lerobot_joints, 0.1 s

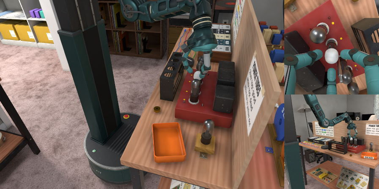R joints 2 19 90 -28 -80 -137, 532 -66 165, 0 1 -100, -67 74 0, 41, tips 0 -29 152, 25 14 152, -25 14 152. Torso joints 841. Camera 712 -711 558, -45 65 -61, 85 53 -6
{"j1.pos": 2.1, "j2.pos": 19.1, "j3.pos": 89.9, "j4.pos": -27.5, "j5.pos": -79.9, "j6.pos": -136.5, "grip.pos": 28, "thumb_x.pos": 0.0, "thumb_y.pos": -29.4, "thumb_z.pos": 152.2, "index_x.pos": 25.0, "index_y.pos": 14.5, "index_z.pos": 152.2, "middle_x.pos": -24.9, "middle_y.pos": 14.4, "middle_z.pos": 152.0, "t1.pos": 840.7}

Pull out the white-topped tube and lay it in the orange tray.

{"j1.pos": 2.1, "j2.pos": 18.6, "j3.pos": 86.6, "j4.pos": -27.9, "j5.pos": -76.4, "j6.pos": -134.7, "grip.pos": 28, "thumb_x.pos": 0.0, "thumb_y.pos": -29.5, "thumb_z.pos": 152.3, "index_x.pos": 25.1, "index_y.pos": 15.0, "index_z.pos": 152.3, "middle_x.pos": -25.4, "middle_y.pos": 14.2, "middle_z.pos": 152.1, "t1.pos": 840.7}
